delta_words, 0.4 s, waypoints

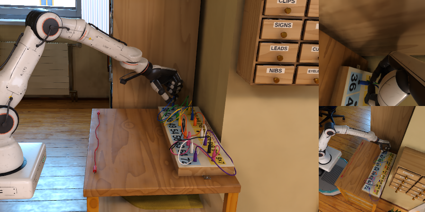R 101 584 1623, 60 73 -32, 47 0 88, 0, tips 25 54 155, 26 79 157, 9 61 105, -14 57 94, -30 55 84. Base. Camera 1438, 2 35 94, 100 -5 0

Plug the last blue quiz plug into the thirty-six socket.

R down 5 tipaway 0t501504498i501495498m500500498r500501498l500500498 B500500500
